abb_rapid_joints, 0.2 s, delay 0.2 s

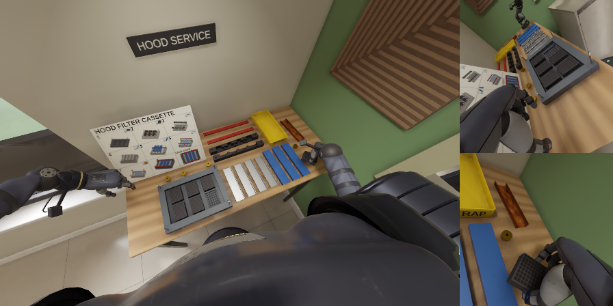R joints -18 29 22 97 11 -59 38, 372 -552 56, -1 0 -100, 67 -74 0, 33, tips 15 13 124, 15 78 125, 6 44 66, -10 40 59, -21 40 53. L joints 69 69 -102 90 126 -48 -89, 438 329 137, 0 0 -100, -7 100 0, 40, tips 15 -9 124, 15 -84 126, 6 -44 74, -10 -40 66, -21 -39 60. Torso joints 931. Base. Head -18 58. Camera 116 -21 747, 50 -16 -85, -31 -95 0
T_ROB_R: MoveAbsJ [-18.4,28.6,22.3,97.0,10.6,-58.7,38.1], vmax, fine, tool0;
T_ROB_R: g_MoveTo 32.7;
T_ROB_R: Set_thumb [14.6,13.1,124.3];
T_ROB_R: Set_index [15.0,77.8,125.5];
T_ROB_R: Set_middle [6.3,43.7,66.4];
T_ROB_R: Set_ring [-9.7,40.0,58.8];
T_ROB_R: Set_little [-21.1,39.6,53.0];
T_ROB_L: MoveAbsJ [68.6,68.6,-101.7,89.7,126.1,-48.4,-89.1], vmax, fine, tool0;
T_ROB_L: g_MoveTo 39.7;
T_ROB_L: Set_thumb [15.1,-9.1,124.3];
T_ROB_L: Set_index [14.8,-84.0,125.7];
T_ROB_L: Set_middle [6.2,-43.6,73.8];
T_ROB_L: Set_ring [-9.6,-40.0,66.2];
T_ROB_L: Set_little [-21.0,-39.0,59.6];
Set_torso [930.7];
Set_base [0.0,0.0,0.0];
Set_head [-18.1,58.0];

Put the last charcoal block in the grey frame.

T_ROB_R: MoveAbsJ [-24.8,30.9,17.8,105.2,17.7,-55.7,29.6], vmax, fine, tool0;
T_ROB_R: g_MoveTo 17.7;
T_ROB_R: Set_thumb [15.4,28.7,122.4];
T_ROB_R: Set_index [16.5,62.8,123.4];
T_ROB_R: Set_middle [6.3,44.8,62.9];
T_ROB_R: Set_ring [-9.7,41.3,56.6];
T_ROB_R: Set_little [-21.0,40.3,51.9];
T_ROB_L: g_MoveTo 39.5;
T_ROB_L: Set_thumb [15.0,-8.9,124.3];
T_ROB_L: Set_index [14.8,-84.2,125.7];
T_ROB_L: Set_middle [6.3,-43.5,73.4];
T_ROB_L: Set_ring [-9.7,-40.0,65.8];
T_ROB_L: Set_little [-21.0,-38.6,60.0];
Set_head [-18.2,57.9];
